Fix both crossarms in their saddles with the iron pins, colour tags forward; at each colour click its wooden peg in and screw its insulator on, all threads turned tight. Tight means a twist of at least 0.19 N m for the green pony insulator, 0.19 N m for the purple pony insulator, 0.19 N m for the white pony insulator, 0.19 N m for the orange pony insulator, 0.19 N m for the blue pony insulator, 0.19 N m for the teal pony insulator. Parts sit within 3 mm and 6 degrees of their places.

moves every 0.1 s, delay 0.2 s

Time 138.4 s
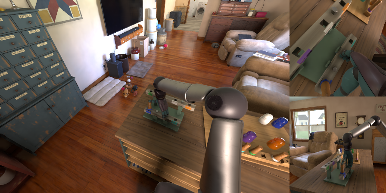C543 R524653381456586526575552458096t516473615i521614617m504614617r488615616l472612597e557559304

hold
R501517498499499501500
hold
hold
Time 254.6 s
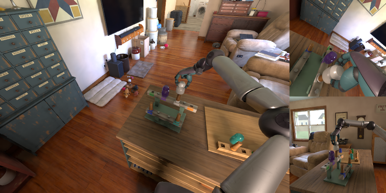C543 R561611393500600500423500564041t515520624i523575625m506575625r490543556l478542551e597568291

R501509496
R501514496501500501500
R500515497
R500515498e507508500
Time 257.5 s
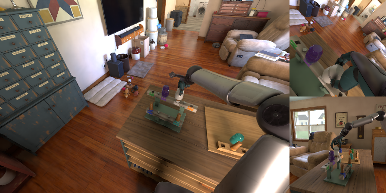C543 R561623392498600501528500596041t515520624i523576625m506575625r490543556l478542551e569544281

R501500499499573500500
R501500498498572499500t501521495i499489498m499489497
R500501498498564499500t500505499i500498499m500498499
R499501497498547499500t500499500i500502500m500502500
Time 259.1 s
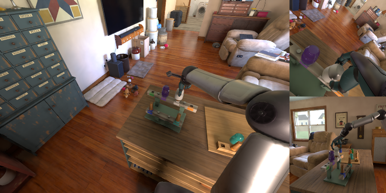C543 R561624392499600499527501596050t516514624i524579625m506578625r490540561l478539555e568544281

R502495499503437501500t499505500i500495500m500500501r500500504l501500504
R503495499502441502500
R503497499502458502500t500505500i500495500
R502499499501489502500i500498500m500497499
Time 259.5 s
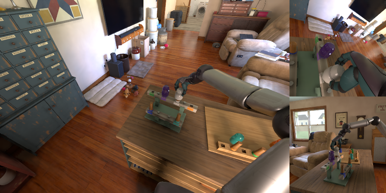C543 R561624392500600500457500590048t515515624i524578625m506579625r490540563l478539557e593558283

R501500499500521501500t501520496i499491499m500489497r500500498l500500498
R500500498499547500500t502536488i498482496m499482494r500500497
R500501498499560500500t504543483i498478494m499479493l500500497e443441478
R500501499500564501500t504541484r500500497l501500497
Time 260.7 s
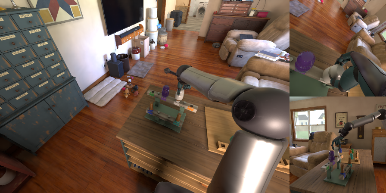C543 R562624392498600501566501575040t516521624i524575625m506576625r490540559l479540553e558545285

R500500498499561500500t500501500i500501500m500501500r500499501l500499501
Rt500499500i500503500m500503500
R499500497499505500500t500498500i500505500m500505500
R500499498500472499500t501497500i500505500m500504500e511480480
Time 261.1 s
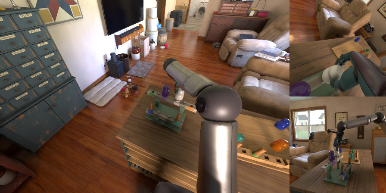C543 R562624392499600502600501506042t516518625i524574625m506576625r491541557l479540552e547555300

R500498498501448499500i500503500
R500498498501434499500i500499500m500498500
R499499498501428499500
R499499498501428499500t499498500r500500502l500500502
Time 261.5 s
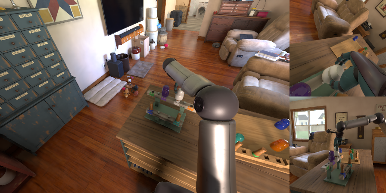C543 R562624392499600501598501518050t516515625i524580625m506581625r491540558l478539553e548553297

R499499498501430500500t499499500r500500503l501499502
R499499498502433500500t499500500r500499503l501500505e558499477
R500498499502436500500r500500502
R500497500503437500500r500500502l500500503
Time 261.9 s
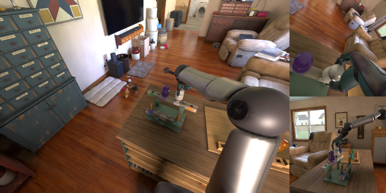C543 R562625392499600499555501583049t516514625i524578625m506578625r491540560l478539554e559544284

R501496500503437500500
R501495500503435501500t500501500i500499500m500499500r499501504l500500502e583556512
R503495499503438501500t500505500i500495500m500495500e571564520
R503495499502443502500m500495500l500500501
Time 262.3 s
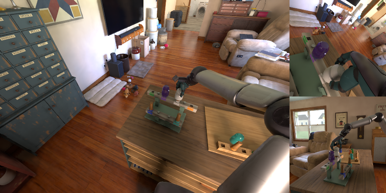C543 R561625392500600499487501599049t515514625i524578625m506578625r491539563l479539558e582550281

R503497499502457502500t500505500i500495500m500495500
Rt499509498i499496499m500496498
R501498499501489501500t500526493i498487497m500488496r500500497l500500498
Rt502541485i498480494m499481492l501500497
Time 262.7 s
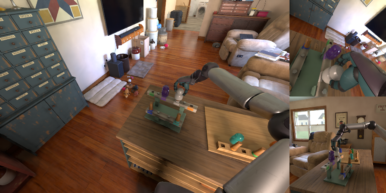C543 R561624392499600501430499571044t516516625i524575626m506575626r490540566l479539560e600569287

Rt503543484i498478494m499479492r500500497
Ri497477494m499477492r500500497l501501497
Rt503540485i497478494m500478492r500500497
Rt502537487i498480495m500480493l501500498
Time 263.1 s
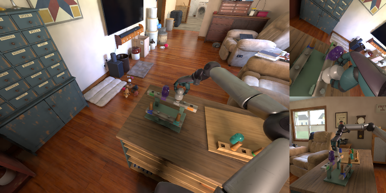C543 R561624392499600501423498564040t516520624i524574625m505575625r490540563l479539557e601572289

R500497499t502533490i498483496m501483495r500501497l500500498
R500496499t501527493i498486497m500486496l500500498
Rt500524494i498487497m500487496r500501497l500500498
Rt500521495i499488498m500488496l500501498
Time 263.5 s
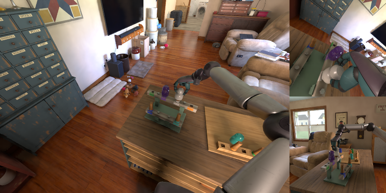C543 R561624392499600501423498564040t516519624i524574625m506574625r490540560l479540555e601572289

Rt500520496i499489498r500501498
Rm500489497
Rt500523494i499488497m500488496r500501499l500501499
R500497498500502500500t501526494m500487496r500501499
R500497498500515500500t501527493i498487497
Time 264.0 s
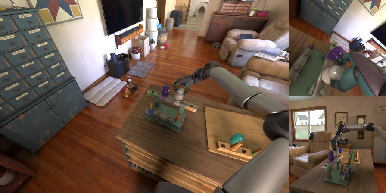C543 R561624392499600501423498564041t515518625i524574625m506574626r490542557l478541552e601571289

R500497498500530500500t501529492i498486497m500485495
R500497499500547500500t502529492
R500498499499559500500t503528492
R500498499500564501500t504528492
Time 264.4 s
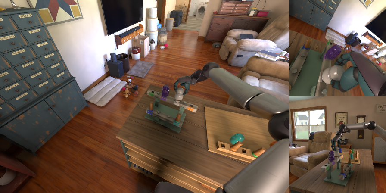C543 R561624392499600501437499578040t514519624i524573625m506575626r490542556l478542551e600567286

R501498498500564501500
R502498498500563501500e420466498
R502497498500563500500t504527493i498487497m499485495
R502497498500565500500
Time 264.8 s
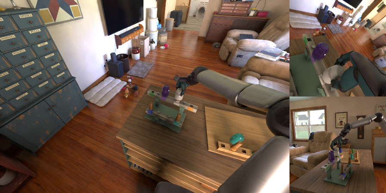C543 R561624392498600500502500600040t514519624i524573625m506575625r490542556l478542551e580548280

R502497498500568499500t504526494m499486496e446506526
R501497499499571499500
R501497499499573499500t503525494i498488497m500487496
R500497498499572499500t502517497i499492499m500491498
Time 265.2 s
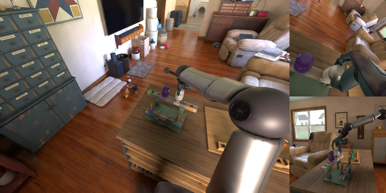C543 R562624392497600501569501573040t515518624i524573625m506574625r490542556l478542551e558544284

R499497497499564499500t500504500i500498500m500498500
R499498497498547499500t500499500i500502500m500502500
R499498497499515500500t500497500i500504500m500504500
R500499497499482500500t501496499i500505499m500504499
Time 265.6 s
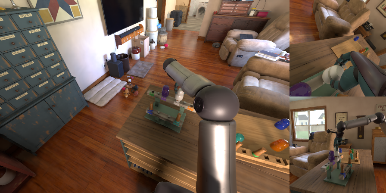C543 R562624392499600502600501504043t515517625i524574626m506575626r490542556l478542551e547554298

R501499497500454499500i500503500e518469467
R501499498500438499500t500498500m500501500r500499502l500499501
R500499498501430499500t500501500r500497503l500500503
R499499498501428499500m500499500r500498506l500499503
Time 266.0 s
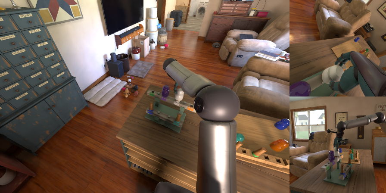C543 R562624392499600501597501523051t515513624i524579625m506579625r490542556l478542551e547554298

R499500498501430499500r500499504l501497504
R499500498502433499500r500500503l501498505e554495476
R500500499502435499500r500500502l500500503
R501499499502437500500r500500502l500501503
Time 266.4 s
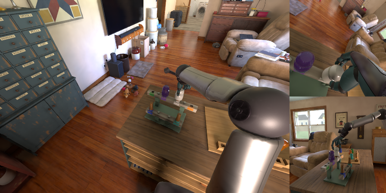C543 R561624392499600500552501585050t516514624i524579626m506579625r490540562l478539555e558544284

R501498499502437500500t499501500r500500502l500500502
R501496499502436501500r500500502
R502495499502437501500t500505500i499495500m501495500r500500502e575562519
R503496499502441502500t500505500e557564525
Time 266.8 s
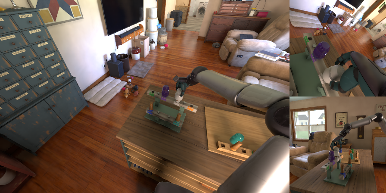C543 R561625392500600500483500599049t515515624i524579626m506578625r490540564l478539559e579548281

R504497499502458502500t500500501i500495500m500495500e535549522
R503499499501488502500t499504500m500498500
R501499499500520501500t500522496i499490498m499490497r500501499l501500498
R500500498499546501500t502539488i498483496m499483494r500500497
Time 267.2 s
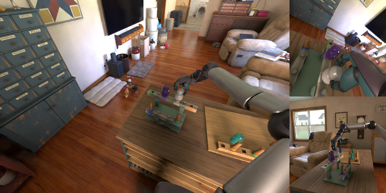C543 R561624392499600501431498572045t516515625i524574626m506575626r490540566l478539559e599566286

R500500498499560500500t504544483i497479494m499479492l501501497
R500500499500564501500t505540485r500500497
R501500499500564501500t505539486i498479494m500478492r500500497l501500498
R502499498500563501500t505535488i498480495m500479493r500500497l500500498e421471501
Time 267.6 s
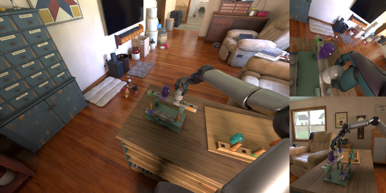C543 R561624392499600500472500596040t514520624i524573625m506575625r490540563l479540557e591556282

R502499498500563500500t505532490i498483496m500482494r500500497l500500498
R502499498500566500500t504528493i498485497m500485496r500500497l500500498
R502499498500569499500t503524494i498487497m500486496l500501498
R501499498499572499500t502522495i498488498m500487497r499501498l500501498e457522540
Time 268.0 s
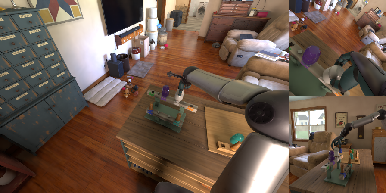C543 R561625392498600501541500591040t515519624i524573625m506575625r491540560l479540554e565544281

R501499498499574499500t501521495i498489498m499488497l500501498
R500499498499569499500t500511498i499494499m500494499r500500499l500500499
R500499498499561500500t500501500i501500500m500501500r501499501l500499501
Rt500499500i500502500m500502500
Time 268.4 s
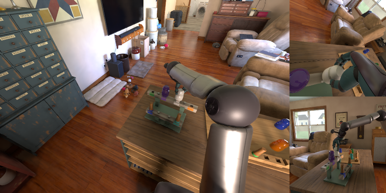C543 R562625392498600501595501533041t516518625i524573626m506574625r490541557l479541552e550549292

R499499497500505500500t501497500i500505500m500504500
R500499497500472499500t501495500i499506500m500505500r500500502l500500502
R501499497500448499500t500497500l500500503
R501499498501434499500t499499500i499501500m500500499r499501504l500500503e529463454
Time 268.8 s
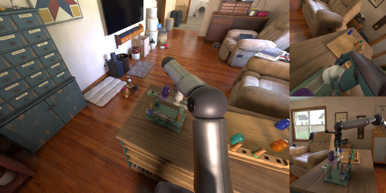C543 R562625392499600501600501497047t516516625i525577626m506578626r491540558l478540553e544559303

R500499499501428499500t499502500r499500504l500500503
R499499498501428499500i500498500m500498500
R498498498501432499500i500499500r500500502l500500502
R499499498502435500500r500500502
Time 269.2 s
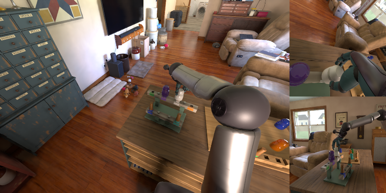C543 R562625392499600500577501563050t515514625i524579626m506579625r490540563l478540557e552547290

R500498499502437500500r500500502e567509486
R501498499502438500500r500500502l501500501
R501497499502437500500
R501495500503436501500
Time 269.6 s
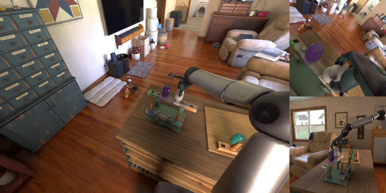C543 R561625392500600499514501599049t515515625i524579626m507579626r490540565l478540558e568544281

R502495500503437502500t500505500i500494500m500494500l500499501
R503495499502442502500
R503497499502456502500t500500499i500494500m500494500
R502498499501473501500t499508498i499496499m500496498
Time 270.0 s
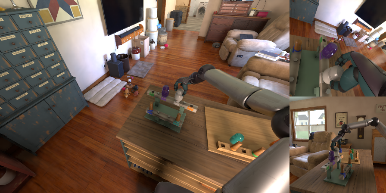C543 R561625392500600500447500585045t515516625i524576626m506576626r490540566l479539559e592558283

Rt500526494i499488497m499488496r500500498l501501498
Rt502542487i498481495m499481493r500500497
Rt503545484i498478494m499478492l501500497
R500498499t503544483i497476493m500477491r500500497l500500497
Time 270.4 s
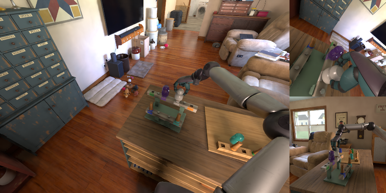C543 R561625392499600501423499564042t516518624i524574625m506575625r490540565l479539559e600570289

R500498499501502501500t503541485i497478494m500478492r500500497e503502499
R500498499500515501500t502538487i497480495m500480493r500500497l501500498e499489490
R500498499500530501500t501534489i498482495m499482494r500500497l501501498
R499499499500547500500t501529492i498485497m500484495l500501498
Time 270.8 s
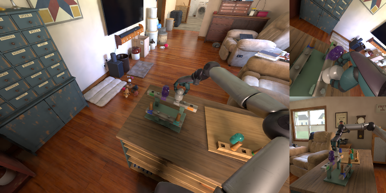C543 R561625392499600501424498565040t516519624i524574625m506575626r490540561l479540556e600570289

R499500498500557500500t502524494i499487497m500487496r500501497l500500498
R500500498500562500500t503522495i498488498m500488496l500500498
R501500498500563501500t504521496i498489498l500501498
R502500498501562501500r499501499e420467498
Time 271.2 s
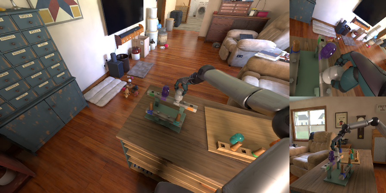C543 R561625392500600500466500594041t513518624i524573625m507575626r490540558l479540553e592557283

R502500498501563500500t504525494i498487497m500486496
R502499498500564500500t504529493i498485497m500485496r500501499l500501499
R502499498500568500500t504531491i498484496m499483495r500501499
R502500498499571499500t504532491i498483496
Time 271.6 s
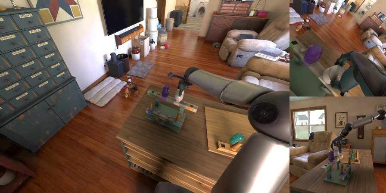C543 R561625392498600501535500594041t515518624i524574625m507575625r490541557l478541552e567544281

R502500498499573499500r500502499e460529545
R501500498499572499500t502523495i498488498m500488497r500501500
R501500498499565499500t500507499i499497499m500497499r500499500
R500500497499550500500t500499500i500502500m500502500
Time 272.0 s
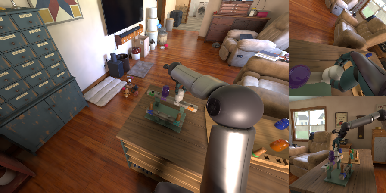C543 R562625392498600501591501541041t516518625i524573625m506574625r490543556l478542551e550548290

R499499497499518500500t500497500i500504500m500504500r500499500
R500499497500485500500t500497500i500504500m500504500
R500499497501456499500
R501499498501439499500m500501500r500500501l500499501e525461455
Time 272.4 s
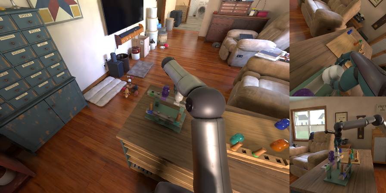C543 R562625392499600501600501494047t516516625i524576625m506578626r490541556l478542551e544559303

R500499498501430499500m500499500r500499502l500498504
R499499498501427499500t500501500r500499506l500499503
R499498498502430499500r500499504l501498505
R499498498502434499500l500500503
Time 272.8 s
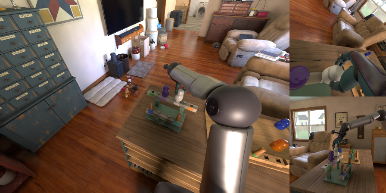C543 R562626392499600500582501557050t515514625i524578625m506579626r490541558l478541553e550548291

R500498498502437500500r500500502l500500503e563504483
R500498499502438500500l500500502
R501498499502437500500r500500502
R501495500503436500500r500500502
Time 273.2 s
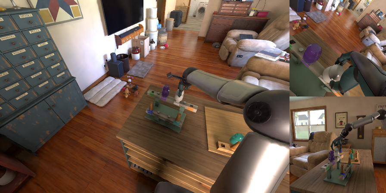C543 R561626392499600499522501598049t515515625i524578625m506579626r490540562l478540557e565544282

R502495500503436501500t500505500i500495500m500494500r500500503l501499502
R502494499502440502500m500499500
R503496499502452502500t499501500i500495500
R502497499501482502500t499501500i499500500m500498499e518523509
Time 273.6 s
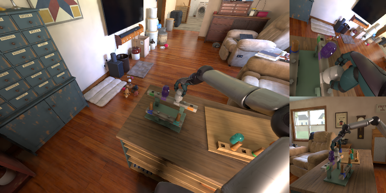C543 R561626392500600500453500588045t516516625i524576625m506576626r490540565l479539559e590556283

R501498499501514501500t500518496i499491498m500488497r500500499l500501499
R500499498500541500500t502536489i498483496m500481494r500500497l500500497
R500500498500556500500t504545483i498477494m499477492l501500497
R501500499500562501500t504543483r500500497l501500497
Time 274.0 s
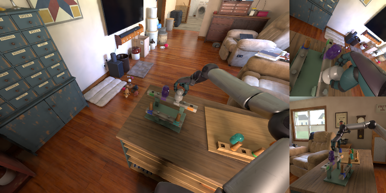C543 R561626392499600501439499579042t515518624i524574625m506576625r490540565l479539559e598566286

R501500499500563501500t505541484m499477492r500500497l501501497
R502500498500562501500t505538486i497480494m500478492e419469499
R503499498500562500500t504534489i497482496m501480494r500500497l500500498
R503499498500563500500t504530491i497484496m501482495r500500497l500500498
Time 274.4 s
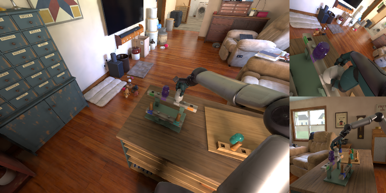C543 R561626392499600500502500600039t515521624i525573625m505576625r491540561l479540555e578548281

R503499498500567500500t502526493i497486497m500484496l500500498
R502499498499570500500t501523494i497487497m500486496r499501498l500501498
R502500498499573499500t501521495i497488498m500487497e461530545
R501500498499572499500t500515497i498492499m500491498r500501499
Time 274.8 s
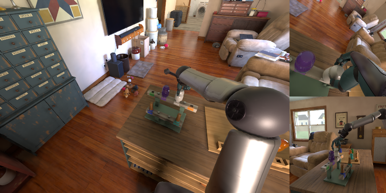C543 R561626392498600501567501574040t517520624i525574625m506575625r491540558l479540553e556544284

R500500497499565499500t500505500i500498500m500497500r501500500
R500500497499550500500t500499500i501501500m500502500r501499501l500499501
R499500497499518500500t500498500i501504500m500504500r500499501
R500500497500485500500t500495500i500506500m500506500
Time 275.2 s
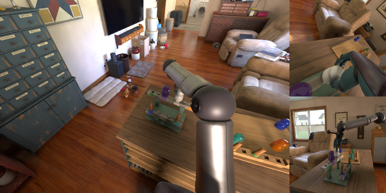C543 R562626392499600502600501505042t517517625i524574626m506575626r491541557l479541552e545554299

R500499497500456499500t499496500i499505500r500500502l500499503
R501498498501439499500t499498500i499501500m500500499r499501505l500499504
R500499498501430499500t499501500m500498500l501499503
R499499498501427499500t499502500r500499503e540472457
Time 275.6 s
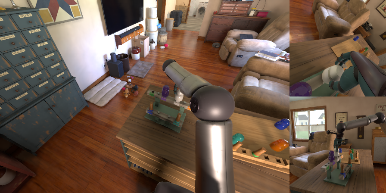C543 R562626392499600501598501520052t517513625i524580626m506581626r491540559l478539554e544555299

R499498498501430499500r500500502l501500502
R499498498502434500500r500500502
R499498499502437500500r500500502
R500498499502438500500r500500502l500500501e575516491
